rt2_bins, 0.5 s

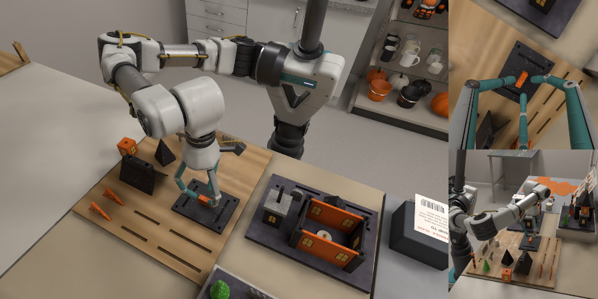R 546 -92 76, 0 0 -100, 100 0 0, 37, tips 0 -25 200, 21 12 199, -22 13 199. Base. Camera 857 118 651, -61 -30 -74, -46 89 1

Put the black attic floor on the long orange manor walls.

0 128 127 115 128 128 128 206 128 130 128 126 127 128 130 127 128 128 128 128
